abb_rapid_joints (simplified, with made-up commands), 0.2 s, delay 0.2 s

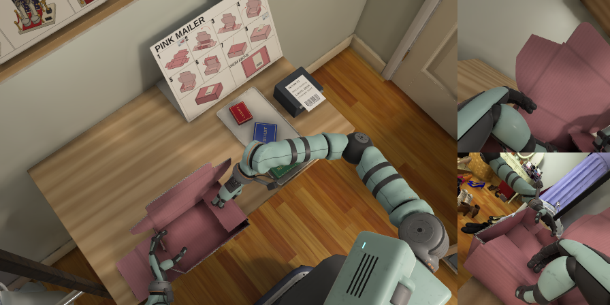R joints 73 35 -53 92 107 -73 -2, 494 35 935, 1 9 -100, 9 99 9, 32, tips 13 17 105, 18 61 106, 3 63 105. L joints 7 43 -3 107 119 -32 25, 499 231 933, 21 -97 -10, -98 -20 -7, 60, tips 13 -2 105, 18 -75 105, 7 -76 105. Torso joints 218. Base. Camera 217 257 2222, 28 -23 -93, -64 -77 0
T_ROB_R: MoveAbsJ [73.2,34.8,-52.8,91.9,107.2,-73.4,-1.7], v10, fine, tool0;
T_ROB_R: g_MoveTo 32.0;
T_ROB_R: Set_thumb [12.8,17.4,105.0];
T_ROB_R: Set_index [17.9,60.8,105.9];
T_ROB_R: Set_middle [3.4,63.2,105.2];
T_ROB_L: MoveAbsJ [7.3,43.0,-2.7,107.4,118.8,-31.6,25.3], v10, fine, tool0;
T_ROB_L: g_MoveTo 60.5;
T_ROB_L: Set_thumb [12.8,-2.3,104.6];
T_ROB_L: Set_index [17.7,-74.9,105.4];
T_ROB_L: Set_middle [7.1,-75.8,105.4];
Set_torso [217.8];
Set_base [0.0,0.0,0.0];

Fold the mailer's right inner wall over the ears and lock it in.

T_ROB_R: MoveAbsJ [73.3,34.6,-52.9,91.5,107.3,-73.5,-1.8], v10, fine, tool0;
T_ROB_R: g_MoveTo 17.3;
T_ROB_R: Set_thumb [13.0,19.9,104.7];
T_ROB_R: Set_index [17.9,57.6,105.4];
T_ROB_R: Set_middle [3.6,62.2,104.7];
T_ROB_L: MoveAbsJ [8.0,40.6,-2.1,105.2,120.8,-33.6,22.9], v50, fine, tool0;
T_ROB_L: g_MoveTo 16.5;
T_ROB_L: Set_thumb [13.9,-32.9,100.7];
T_ROB_L: Set_index [16.9,-54.9,103.5];
T_ROB_L: Set_middle [3.7,-64.8,104.4];
Set_base [-0.1,0.0,0.0];
